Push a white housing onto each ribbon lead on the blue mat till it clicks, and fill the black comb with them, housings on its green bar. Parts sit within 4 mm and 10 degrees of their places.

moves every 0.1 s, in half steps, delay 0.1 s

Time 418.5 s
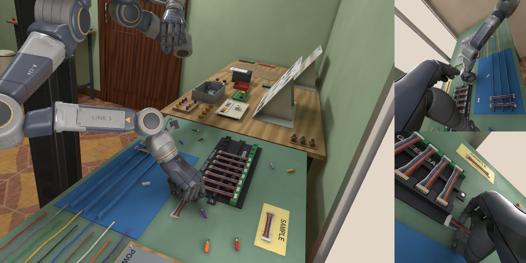C525 R507623398502600499593498464002t516534606i519558608m506545563r490542556l478541551e411566374 L479542484501597474495526596096t515512623i521394624m504394625r487393622l472396602e489552579

R505504525
R505504528
R505504528
R507502529
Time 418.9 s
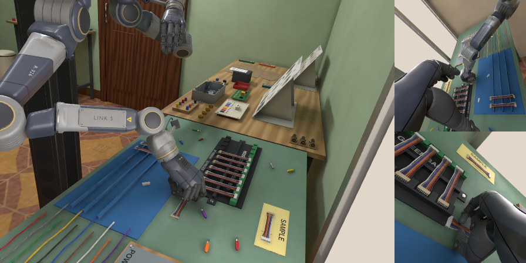C525 R508623399502600498593498463002t514535607i519559608m506545563r490542556l478541551e411566375 L480542484501597474495526596096t515512623i521394624m504394625r487393622l472396602e489552579

R507502529
R505502528
R506504531
R507504535
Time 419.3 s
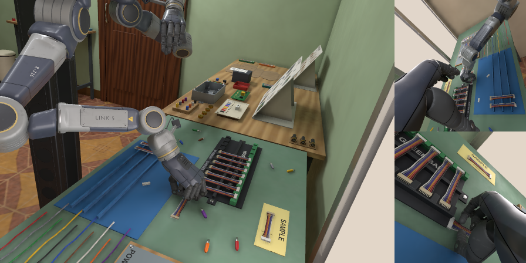C525 R508623400502600498593498463003t513534607i519559608m506545563r490542556l478541551e412567375 L479542484501597474495526596096t515512623i521394624m504394625r487393622l472396602e489552579

R507502535
R507504535
R508504538
R506504536
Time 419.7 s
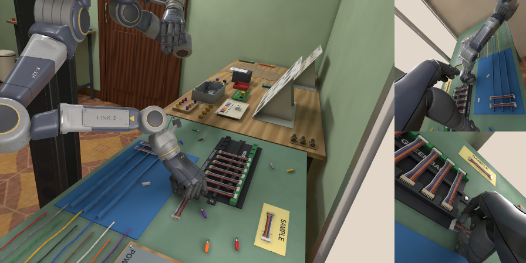C525 R509622401502600498593498463003t512534607i519559608m506545563r490542556l478541551e413568376 L479542484501597474495526596096t515512623i521394624m504394625r487393622l472396602e489552579

R506504536
R508504538
R509504539
R508504538
